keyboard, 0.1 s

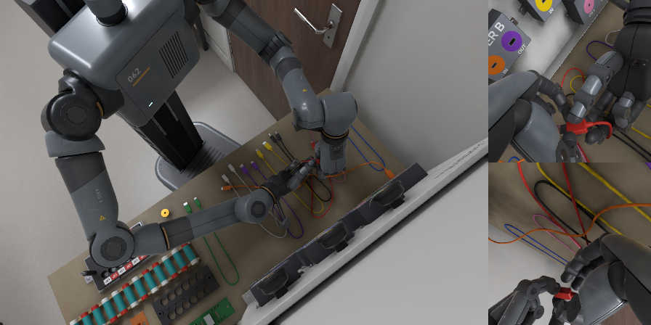R 132 802 270, 73 -35 58, 17 93 33, 25, tips 17 26 123, 25 67 125, 6 67 125, -13 40 67. L 154 803 273, -10 96 27, -24 -28 93, 4, tips 17 -30 107, 25 -57 109, 6 -45 64, -14 -43 56. Base. Camera 911, -7 94 33, 100 8 0

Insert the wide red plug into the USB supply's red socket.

R> x5 thumb 0 2 0 index -1 -2 0 middle 0 -2 0 L> x4
